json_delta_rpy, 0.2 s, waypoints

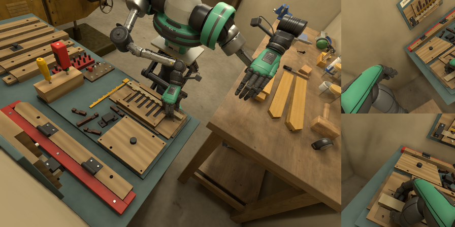R 363 245 851, 0 35 -94, 100 0 0, 31, tips 15 24 125, 24 69 125, 6 70 125, -10 41 64, -21 40 58. L 314 441 1141, 0 0 -100, -100 1 0, 96, tips 15 12 123, 21 -106 124, 4 -106 125, -13 -107 122, -28 -104 102. Base. Camera 907 410 1515, -61 -20 -77, -54 82 21

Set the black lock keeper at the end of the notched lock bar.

{"right": {"position": {"x": 0.1, "y": 0.2, "z": 8.6}, "thumb": {"thumb_x": 0.1, "thumb_y": -0.3, "thumb_z": 0.0}, "index": {"index_x": 0.0, "index_y": 0.1, "index_z": 0.0}, "middle": {"middle_x": 0.0, "middle_y": 0.1, "middle_z": 0.0}, "ring": {"ring_x": 0.0, "ring_y": 0.0, "ring_z": 2.0}, "little": {"little_x": 0.0, "little_y": 0.0, "little_z": 1.5}}, "left": {"position": {"x": 0.0, "y": -0.2, "z": 0.0}}, "base": {"forward": 0.0, "left": 0.1, "turn_left": 0.0}}
